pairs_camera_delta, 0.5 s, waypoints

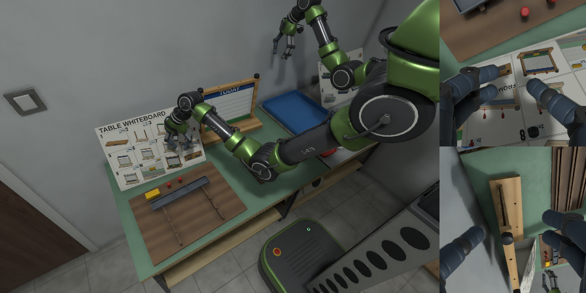R 295 -455 1074, -19 81 55, 44 57 -70, 59, tips 0 -38 145, 12 38 146, -12 38 146. L -172 -5 952, 1 68 73, -100 3 -2, 28, tips 0 23 145, 12 -22 146, -12 -22 147. Base. Camera 874, 1 -68 -73

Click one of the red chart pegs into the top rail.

R: position x=+0 y=+0 z=+0 grip=+1 thumb thumb_x=+0 thumb_y=+0 thumb_z=+0 index index_x=+0 index_y=+0 index_z=+0 middle middle_x=+0 middle_y=+0 middle_z=+0 | L: position x=-60 y=+136 z=-5 rotation rx=+0.1 ry=+0.0 rz=+1.7 grip=+1 thumb thumb_x=+0 thumb_y=+0 thumb_z=+0 index index_x=+0 index_y=+0 index_z=+0 middle middle_x=+0 middle_y=+0 middle_z=+0 | base forward=+0 left=+0 turn_left=+0.0
